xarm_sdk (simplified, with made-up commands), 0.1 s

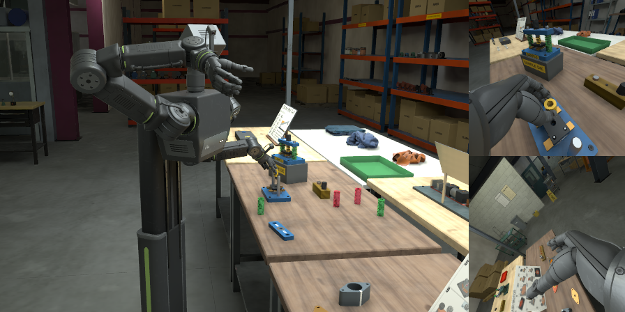R 379 -365 643, 96 14 -23, 6 -95 -30, 81, tips 13 -10 103, 18 89 104, 3 90 105, -11 90 102, -24 88 86. L 156 607 127, 52 17 -84, 30 -95 0, 16, tips 13 -25 104, 20 -54 105, 5 -53 105, -9 -35 47, -18 -36 43. Base. Camera 819 -1458 714, -38 90 -23, 92 39 0
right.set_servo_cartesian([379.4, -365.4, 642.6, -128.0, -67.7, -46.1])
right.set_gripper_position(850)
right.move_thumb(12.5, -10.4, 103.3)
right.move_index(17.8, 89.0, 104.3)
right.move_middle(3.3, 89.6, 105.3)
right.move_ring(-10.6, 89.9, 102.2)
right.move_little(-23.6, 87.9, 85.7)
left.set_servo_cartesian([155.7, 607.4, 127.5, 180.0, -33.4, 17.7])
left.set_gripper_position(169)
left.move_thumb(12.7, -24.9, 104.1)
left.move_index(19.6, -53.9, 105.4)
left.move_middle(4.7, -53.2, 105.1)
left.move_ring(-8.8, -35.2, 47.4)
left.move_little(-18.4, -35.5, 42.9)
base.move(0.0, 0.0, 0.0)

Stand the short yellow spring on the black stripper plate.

right.set_servo_cartesian([379.7, -365.6, 642.5, -128.2, -67.7, -45.9])
left.set_servo_cartesian([155.5, 607.6, 91.4, 180.1, -33.4, 20.0])
left.set_gripper_position(11)
left.move_thumb(14.2, -42.2, 98.9)
left.move_index(19.1, -44.9, 103.1)
left.move_middle(4.5, -45.4, 102.1)
left.move_ring(-9.0, -35.3, 47.4)
left.move_little(-18.1, -35.5, 42.7)
base.move(0.0, -0.1, 0.0)
